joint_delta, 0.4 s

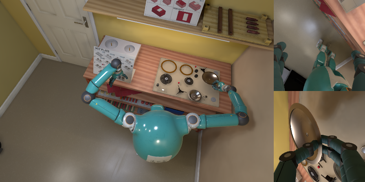R joints 107 116 -119 94 -50 31 -36, 458 -583 1009, 67 13 -73, -71 -15 -68, 0, tips 0 -8 145, 12 5 145, -12 5 145. L joints 113 92 -70 109 -60 109 -14, 358 320 1198, 0 0 -100, 47 -88 0, 126, tips 0 75 145, 12 -74 147, -12 -74 147. Torso joints 480. Base. Camera -312 209 2313, 46 -3 -89, 0 -100 3

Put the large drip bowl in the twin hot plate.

R499498502502494498508500t500526483i500480490m500481490 L497500498495497499493500 B507504516
